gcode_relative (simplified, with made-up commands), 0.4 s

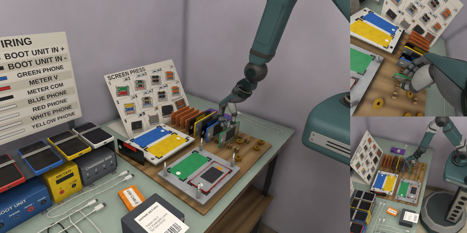R 443 72 118, -24 15 -96, 96 -12 -25, 23, tips 15 28 124, 24 66 125, 6 66 125. Base. Camera -39 735 563, 69 -56 -46, -63 -78 1

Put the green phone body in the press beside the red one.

G91 G1 X16.5 Y-39.0 Z1.8 A-11.3 B-11.1 C15.4 S22.8
